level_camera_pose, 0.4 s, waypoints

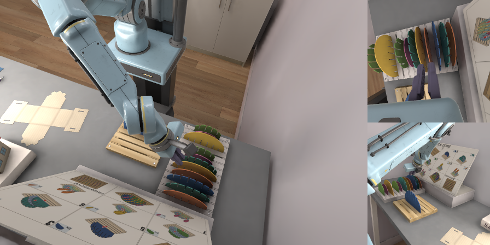R 44 521 220, 54 81 -21, -33 -2 -94, 8. Camera 1447, 9 82 56, 99 -11 0
R511630305554581479467498406008

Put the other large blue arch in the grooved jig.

R520632294556581480467499406009
